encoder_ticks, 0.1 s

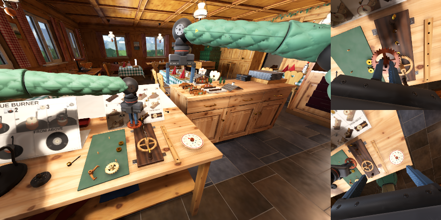R joints 125 39 -101 100 -62 97 -120, 726 -144 367, 0 0 -100, 0 -100 0, 110. L joints 113 38 -108 109 105 -81 50, 729 111 135, 0 1 -100, -29 -96 -1, 16. Torso joints 507. Base. Camera 154 -10 496, 89 -9 -45, -10 -99 0
3470,2492,900,3184,1343,3149,682,110,3328,2482,818,3283,3243,1123,2612,16,507,0,0,2048

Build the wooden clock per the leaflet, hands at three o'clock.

3470,2492,900,3184,1343,3148,682,110,3318,2441,820,3282,3241,1141,2694,0,507,0,0,2048
